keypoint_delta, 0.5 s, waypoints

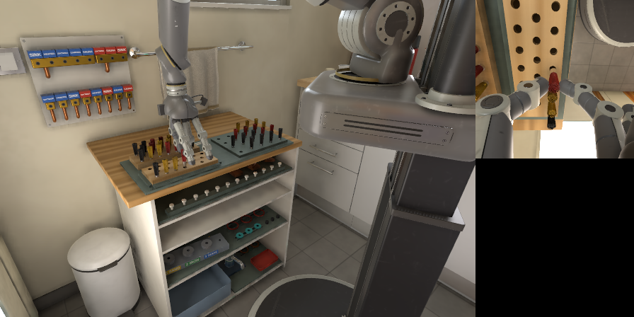R -174 382 829, 3 100 -4, 61 -5 -79, 12, tips 0 -20 176, 30 111 167, 0 15 179, -30 111 167. Base. Camera 485, 0 45 89, 100 -1 0

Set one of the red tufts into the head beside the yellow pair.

R500509501507500491492501510t500504499i500500500m500494498r500500500 B500500500
